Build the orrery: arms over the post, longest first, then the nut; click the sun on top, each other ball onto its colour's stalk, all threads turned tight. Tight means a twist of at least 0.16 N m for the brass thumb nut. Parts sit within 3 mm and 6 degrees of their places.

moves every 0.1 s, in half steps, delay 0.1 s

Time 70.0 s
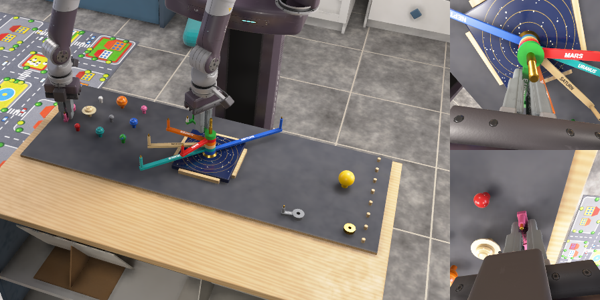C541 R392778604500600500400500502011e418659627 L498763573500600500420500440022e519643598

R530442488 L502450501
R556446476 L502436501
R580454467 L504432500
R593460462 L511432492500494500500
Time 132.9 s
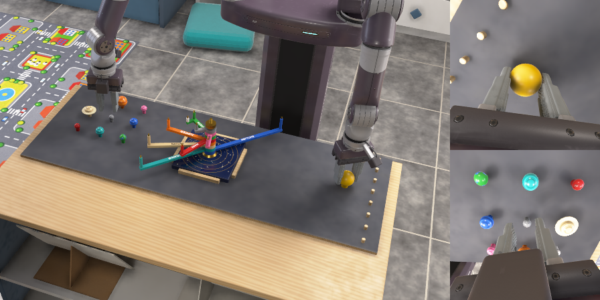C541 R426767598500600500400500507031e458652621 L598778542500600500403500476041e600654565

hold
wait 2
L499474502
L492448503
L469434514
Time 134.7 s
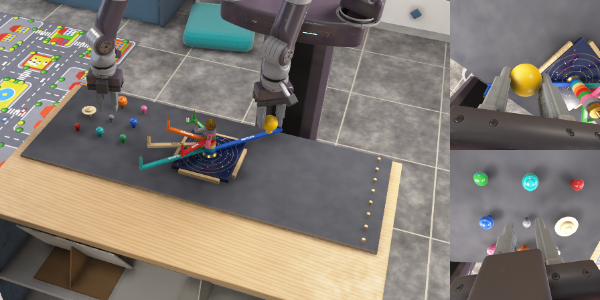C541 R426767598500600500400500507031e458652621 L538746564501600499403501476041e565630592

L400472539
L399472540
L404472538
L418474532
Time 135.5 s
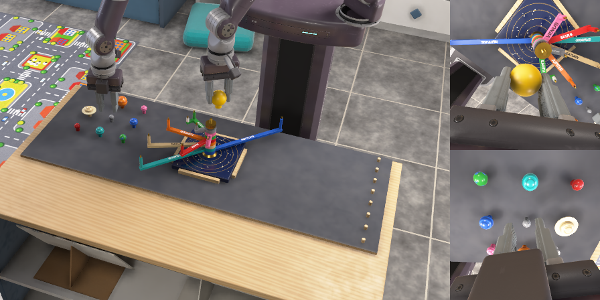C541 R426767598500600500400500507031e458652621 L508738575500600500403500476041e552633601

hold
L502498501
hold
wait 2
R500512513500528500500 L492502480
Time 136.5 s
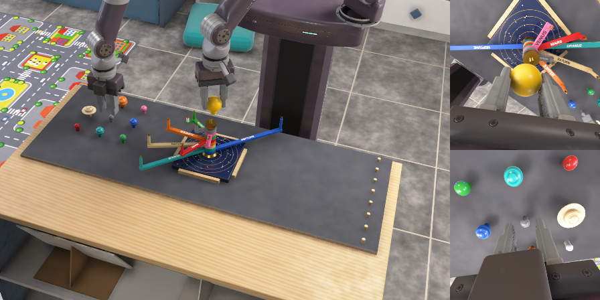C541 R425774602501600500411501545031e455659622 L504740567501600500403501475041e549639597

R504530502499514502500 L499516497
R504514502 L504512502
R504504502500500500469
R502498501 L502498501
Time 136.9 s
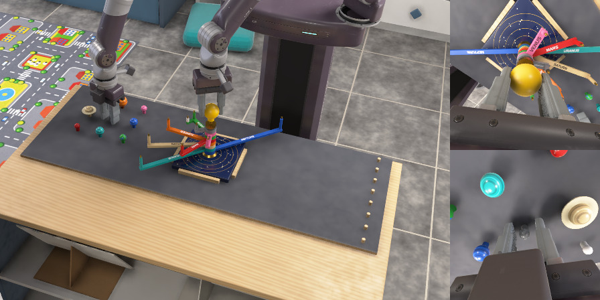C541 R425780602500600499417500556031e455663622 L503744566500600500403500476041e548641596

hold
hold
hold
hold
L502506501
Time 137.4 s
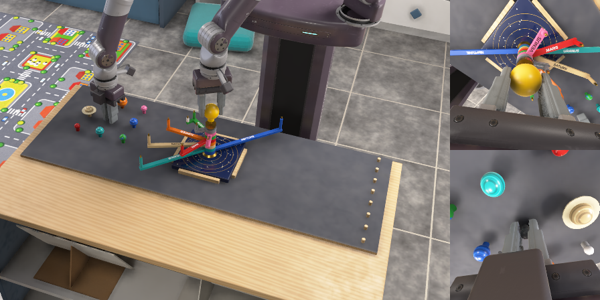C541 R425780602501600499417501556014e455663622 L503744566500600500403500476041e548642596

L502514501
L502516501
L502520501
L502522501
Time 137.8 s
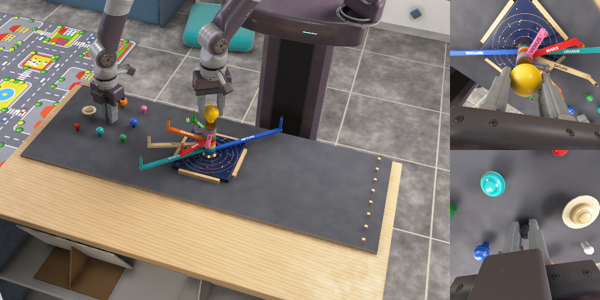C541 R425780602500600499417501556014e455663622 L503744566500600500403500475041e548643596

hold
L502520501
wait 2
R500476500502500501500 L502510501
R505452498 L502502501502500501513
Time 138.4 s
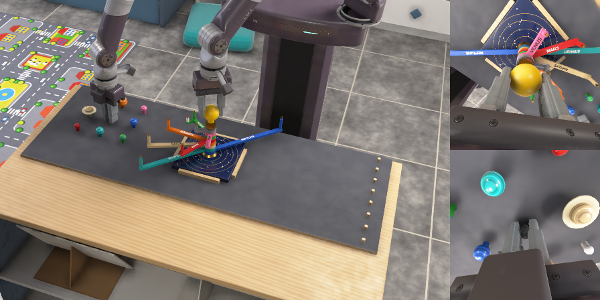C541 R425780602500600499417501556014e455662622 L503745566500600500403500475041e548643596

R525434485 L502500501
R548426470 L502494501
R566432458 L505468503
R577444450500502500500 L508446502
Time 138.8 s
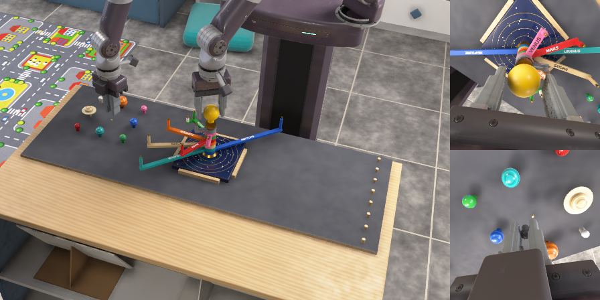C541 R431766597499600500417499556014e462648619 L503744566500600501403500475054e548641596

R583454447 L521440499
R585462443 L537446496500498500500
R585468443 L569466491500494500500
R587470442501502498500 L596486484500492500500
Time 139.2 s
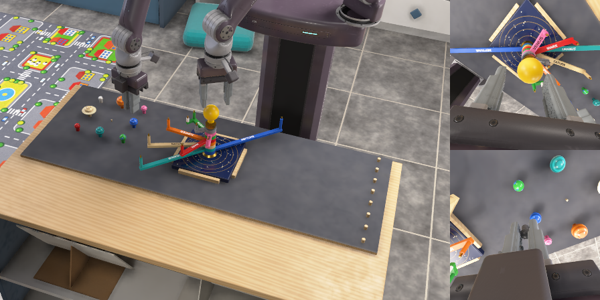C541 R449757585499600500418499557014e475639611 L508732565499600500403499474054e556630597

R587470442 L608500483501492498500
R587468442 L611508482499492497500
R587470444 L610512484499492497500
R586470441499502497500 L612514484500490500500
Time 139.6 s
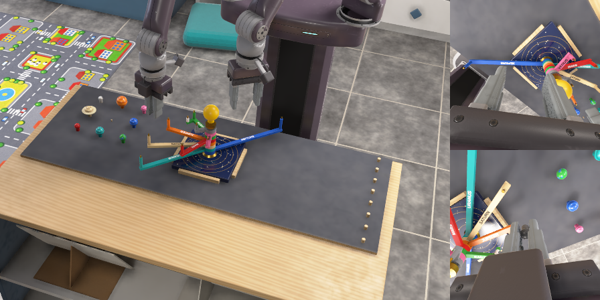C541 R467751573499600501418499558014e488635606 L531733562500600500405500468054e567624594

R586470441 L611516482500490500500
R585472443 L611516482499492497500
R571476454 L611516482499492497500
R551482467 L612516483501492498500
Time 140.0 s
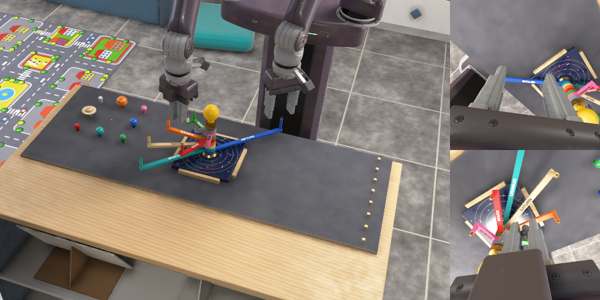C541 R485745561499600500419499558014e499633601 L554736558499600500407499462054e579621591

R527490484 L610514484501492498500
R509496495 L607514485499492497500
L610514484499492497500
L610516484499492497500
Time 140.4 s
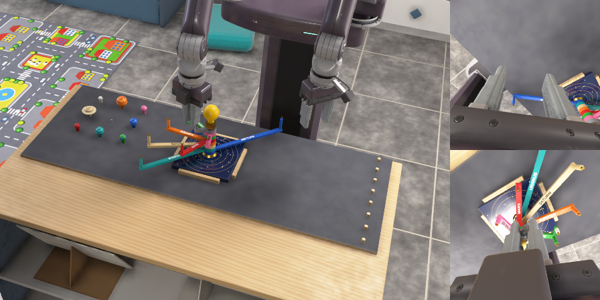C541 R489743557500600500419500558014e501633601 L578739554499600501410499456054e591621586

L608516483499490497500
L605516484499490497500
L587512486499494497500
L564508491499496497500
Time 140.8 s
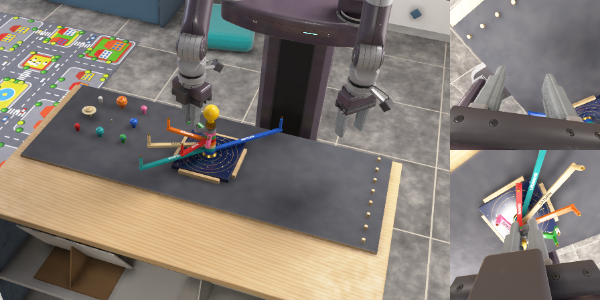C541 R490744557500600500419500558014e501633601 L600743551499600500413499451054e604623582

L535502497
L511500501
hold
hold
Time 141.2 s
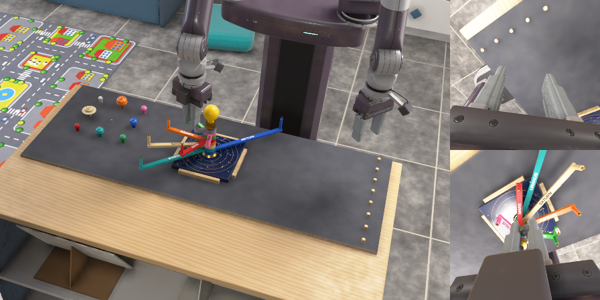C541 R490744557500600500419500558014e501633601 L606744550500600500414500449054e606624581

hold
hold
hold
R498500504
L499498502
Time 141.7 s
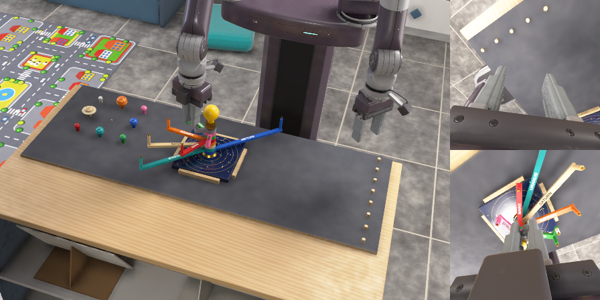C541 R489744557500600500419500558014e501633601 L606744550500600500414500450054e606624581

hold
R499498502
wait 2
R509502518
R517504530
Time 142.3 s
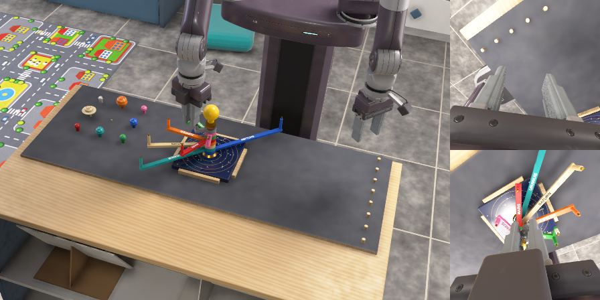C541 R490744559500600500419500558014e501633601 L606744550500600500414500450054e606624581

R515508529 L499498502
R509512518
R502516510
R500516504
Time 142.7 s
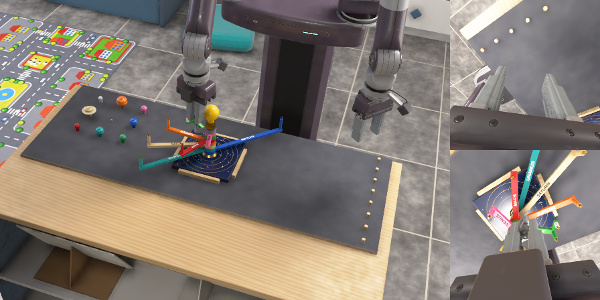C541 R492747563500600500419500558014e502633602 L606744550500600500414500450054e606624581

hold
R499506502
hold
R499502502499500502500
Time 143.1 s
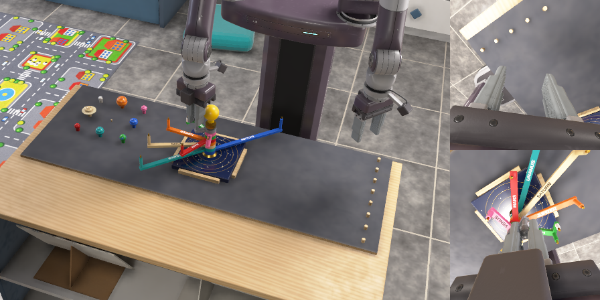C541 R492748563500600500419500559014e502633601 L606744550500600500414500450054e606624581

hold
hold
R499506502
R499510502
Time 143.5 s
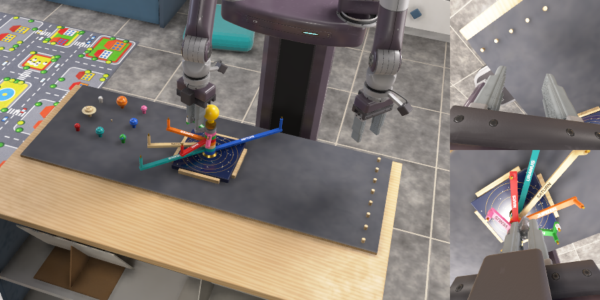C541 R492748562500600500419500559014e502634601 L606744550500600500414500450054e606624581

R498514504
R498518504
hold
hold
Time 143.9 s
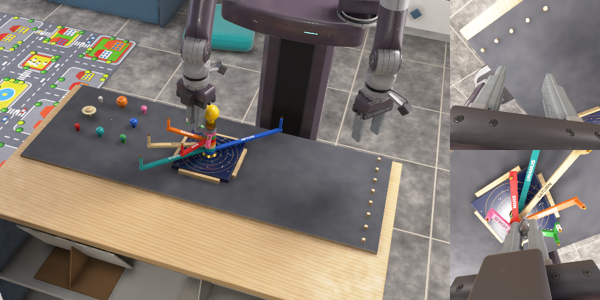C541 R492749563500600500419500559014e501634601 L606744550500600500414500449054e606624581

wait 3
R499506502
R499500502499500502512
R499498502
hold
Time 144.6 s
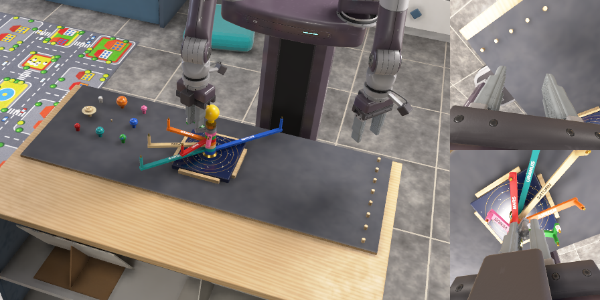C541 R492749562500600500419500559026e502634601 L606744549500600500414500450054e606624581

hold
R500492504
R501472503
R503450504
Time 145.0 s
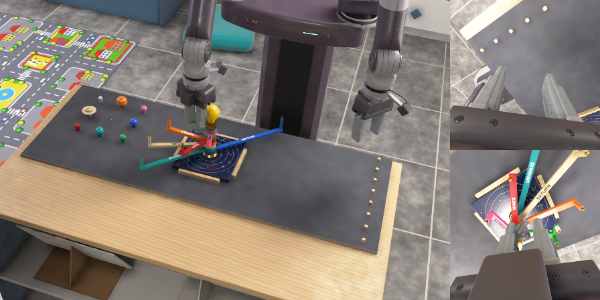C541 R492748563500600500419500559026e502632602 L606744550500600500414500449054e606624581

R501438503
R498438504
R491442509
R482452518501500498503
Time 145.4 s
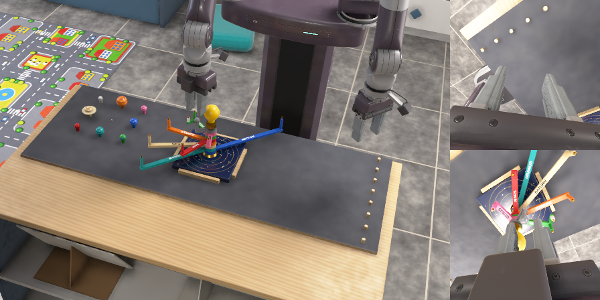C541 R492735563499600499419500559026e503624608 L606744550500600500414500449054e606624581

R463486540
R443520559
R435542567
R437550567
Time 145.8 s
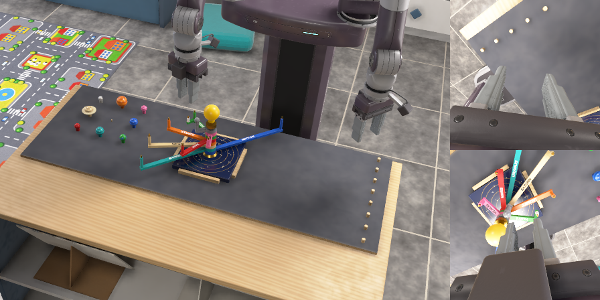C541 R483734572501600500419501559029e496622612 L606744550500600500414500450054e606624581

R439552568
R440552565501500503503
R440556565
R440556566
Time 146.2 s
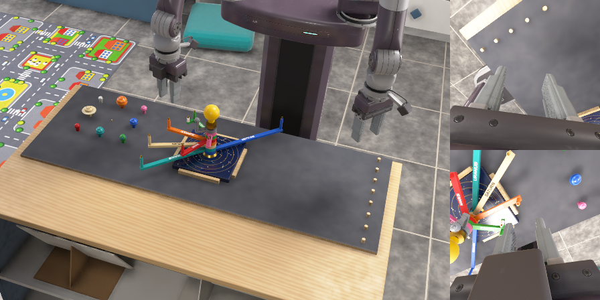C541 R469746586500600500419500559032e485628614 L606744550500600500414500449054e606624581

R438554566499500502500
R439554564499500502503
R440556565
R444554562
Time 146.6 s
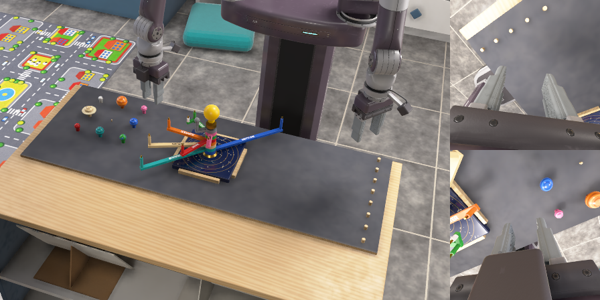C541 R456758600501600500419501559035e472637619 L606744550500600500414500450054e606624581

R454544551
R465530536
R482516520
R495504506
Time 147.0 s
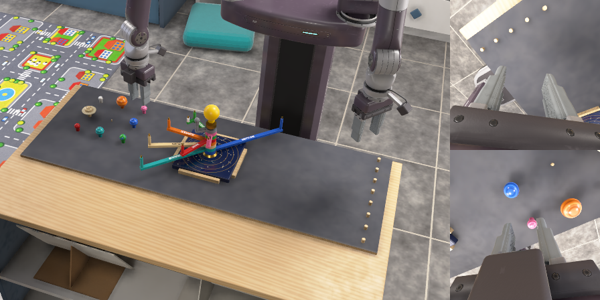C541 R447767609500600500419500559035e464644623 L606744550500600500414500449054e606624581

hold
hold
hold
R507516512
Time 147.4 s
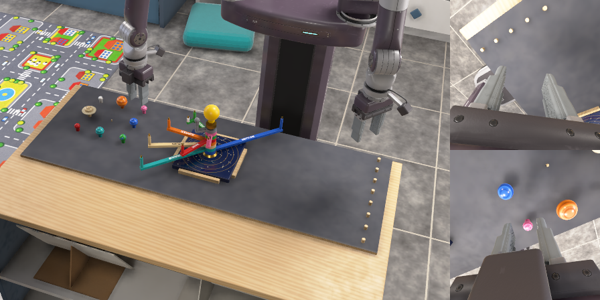C541 R446767609500600500419500559035e464644623 L606744550500600500414500450054e606624581

R514534522
R514542522
R509544518
R506538510
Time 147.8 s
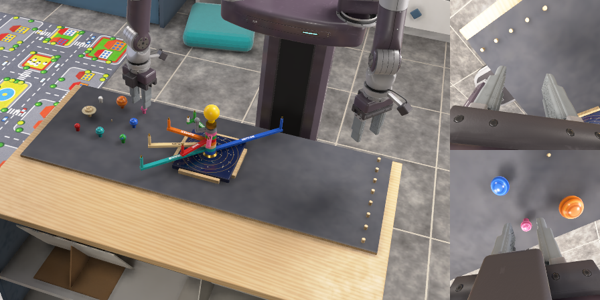C541 R449775613500600500419500559035e462651623 L606744550500600500414500450054e606624581

R503530504
R502516501
hold
hold
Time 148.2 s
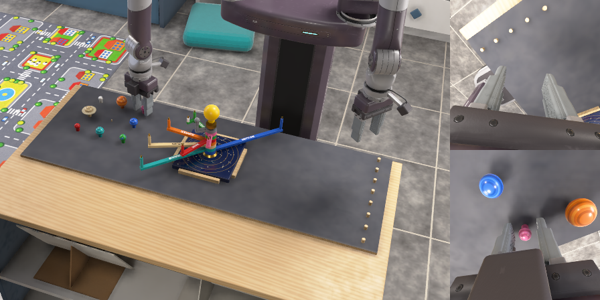C541 R449780614500600500419500559035e461655623 L606744550500600500414500450054e606624581

R501496503500500500465
hold
hold
hold
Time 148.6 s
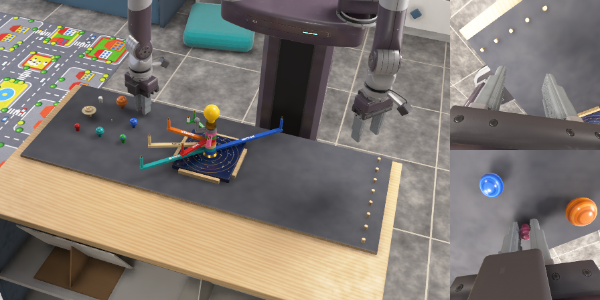C541 R449780614500600500419500559017e461655623 L606744550500600500414500449054e606624581

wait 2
R502476501
R504450495
R517432477
R531424459
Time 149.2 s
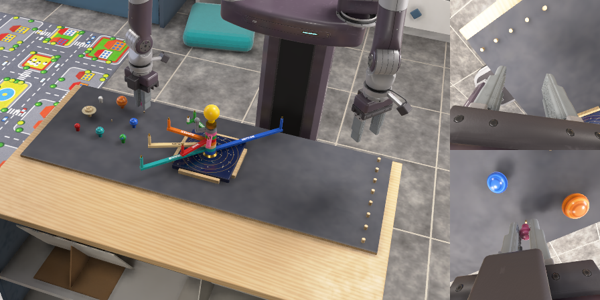C541 R450771612499600500419500559017e464646622 L606744550500600500414500449054e606624581

R544428441
R549438430
R554444424
R557450423
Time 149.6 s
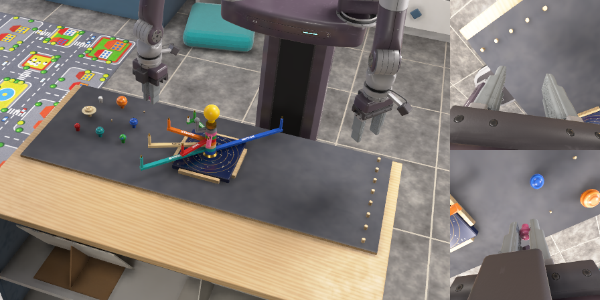C541 R461757597499600500419499559017e477635616 L606744550500600500414500449054e606624581

R558454421
R557456418
R557458417
R558458419
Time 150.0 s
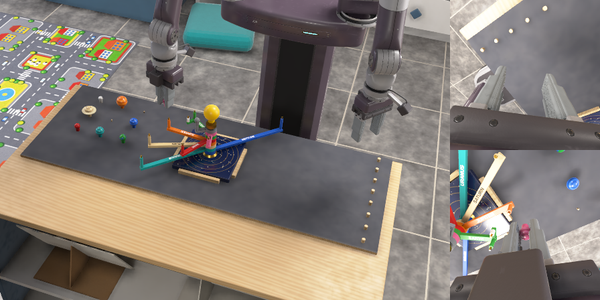C541 R473748580499600500419499559017e489630610 L606744550500600500414500450054e606624581

R558458419
R559458417
R559464417
R560472416
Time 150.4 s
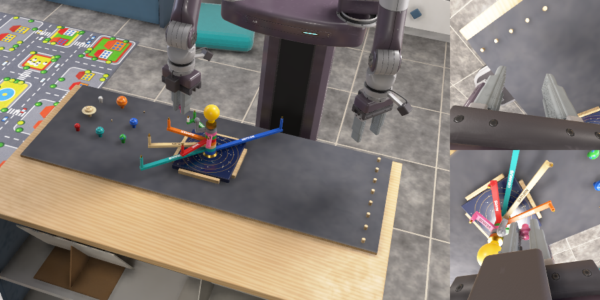C541 R485739562499600500419499559017e499629605 L606744550500600500414500450054e606624581

R559492417
R555512422
R537532447
R519542474
